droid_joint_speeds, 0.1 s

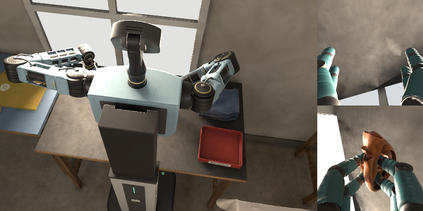R joints 82 30 -126 137 -157 88 124, 339 -95 891, 57 -2 -82, -82 2 -57, 3, tips 19 -10 132, 19 9 132, -19 9 131, -19 -10 133. L joints 73 87 -94 134 -105 76 115, 327 304 931, 0 0 -100, 41 91 0, 112, tips 19 66 131, 19 -66 131, -19 -66 131, -19 66 131. Torso joints 760. Base. Camera -549 -138 2048, 57 6 -82, 13 -99 2

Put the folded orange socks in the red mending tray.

[0.00, 0.00, 0.00, 0.01, -0.01, 0.02, 0.01, 1.00, 0.000, 0.000, 0.000, 0.000, 0.000, 0.000, 0.000, 0.000, 0.000, 0.000, 0.000, 0.000, 0.00, 0.02, 0.00, 0.02, -0.01, 0.00, 0.00, 0.00, 0.000, 0.000, 0.000, 0.000, 0.000, 0.000, 0.000, 0.000, 0.000, 0.000, 0.000, 0.000, 0.000, -0.016, 0.000, 0.00]
